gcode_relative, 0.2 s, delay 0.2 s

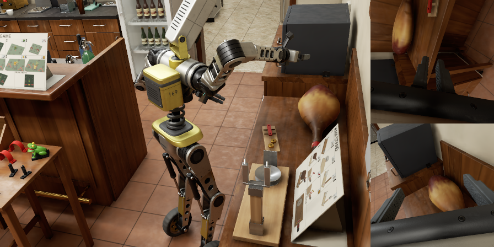R 445 -328 458, 91 24 -34, 25 -97 0, 108. L 318 62 125, 59 -65 -47, -31 36 -88, 15. Base. Camera -796 -1381 1122, 43 73 -53, 82 -56 -11

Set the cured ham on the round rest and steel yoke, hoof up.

T1 G91 G1 X0.0 Y-0.5 Z0.0
M100 (base) 4.6 0.0 -7.4
